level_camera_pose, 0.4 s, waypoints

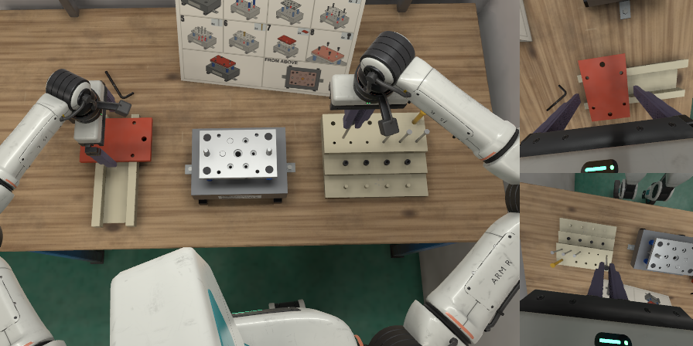R 190 867 329, 1 100 0, -100 1 -2, 11. L -345 1039 357, 0 100 0, 2 0 -100, 128. Base. Camera 1104, 1 97 25, 100 -1 0
R548717332501600500400501498011 L414760339500600500502500400128 B500500500

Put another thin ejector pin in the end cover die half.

R512708323500600500400500498009
